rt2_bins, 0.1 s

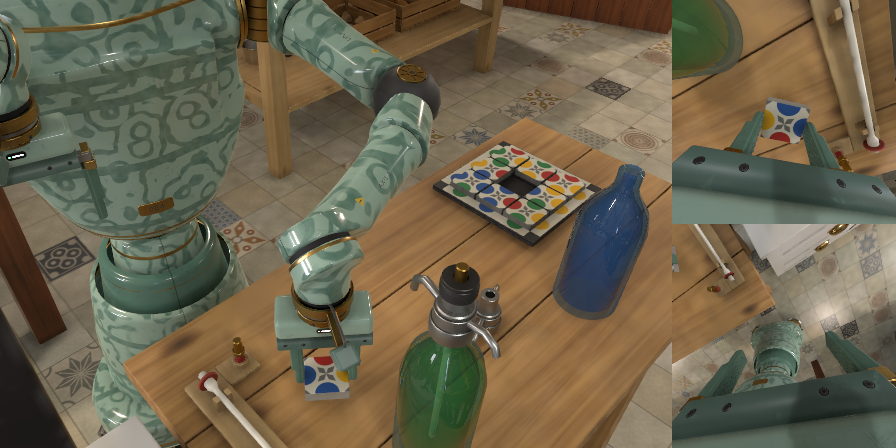R 386 -146 1006, 0 0 -100, 0 -100 0, 110. L 591 111 816, 1 1 -100, -39 -92 -1, 55. Base. Camera 1016 -83 1465, -68 33 -65, 45 89 -1

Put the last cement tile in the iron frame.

0 128 128 128 128 128 128 0 117 144 130 128 129 139 150 128 128 128
